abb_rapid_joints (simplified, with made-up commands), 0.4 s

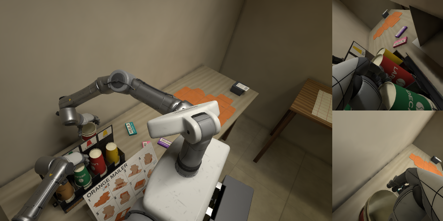R joints 95 26 -123 57 -84 78 -39, 713 -193 212, 9 0 -100, -3 -100 0, 104, tips 9 -10 133, 25 112 135, 7 112 136, -12 113 131. L joints 52 40 -67 106 76 -48 -34, 575 8 172, 14 -9 -99, 14 99 -7, 53, tips 13 -14 134, 26 -83 135, 7 -84 136, -11 -46 62. Torso joints 884. Base. Camera 17 325 1164, 28 -67 -69, -87 -48 12
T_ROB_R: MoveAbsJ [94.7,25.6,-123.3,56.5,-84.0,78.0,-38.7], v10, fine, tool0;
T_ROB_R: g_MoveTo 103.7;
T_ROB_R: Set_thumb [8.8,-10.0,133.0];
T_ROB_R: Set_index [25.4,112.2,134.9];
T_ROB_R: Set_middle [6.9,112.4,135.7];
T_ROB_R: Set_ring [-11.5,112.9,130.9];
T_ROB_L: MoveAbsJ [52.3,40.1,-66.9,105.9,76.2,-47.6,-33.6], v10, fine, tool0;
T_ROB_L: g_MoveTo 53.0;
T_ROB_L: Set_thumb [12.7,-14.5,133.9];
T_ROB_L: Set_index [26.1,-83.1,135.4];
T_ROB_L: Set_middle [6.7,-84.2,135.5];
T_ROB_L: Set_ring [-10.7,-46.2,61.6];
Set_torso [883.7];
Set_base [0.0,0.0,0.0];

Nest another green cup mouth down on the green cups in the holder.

T_ROB_R: MoveAbsJ [94.7,25.6,-123.3,56.4,-83.9,78.1,-38.8], v10, fine, tool0;
T_ROB_R: g_MoveTo 103.6;
T_ROB_R: Set_thumb [8.9,-10.1,133.3];
T_ROB_R: Set_index [25.3,111.6,136.0];
T_ROB_L: MoveAbsJ [51.6,39.6,-67.3,105.0,75.7,-47.0,-34.4], v30, fine, tool0;
T_ROB_L: g_MoveTo 39.5;
T_ROB_L: Set_thumb [10.6,-24.4,132.4];
T_ROB_L: Set_index [25.0,-77.6,134.5];
T_ROB_L: Set_middle [7.6,-80.8,134.8];
T_ROB_L: Set_ring [-10.7,-46.3,61.6];
Set_base [0.1,0.1,0.0];
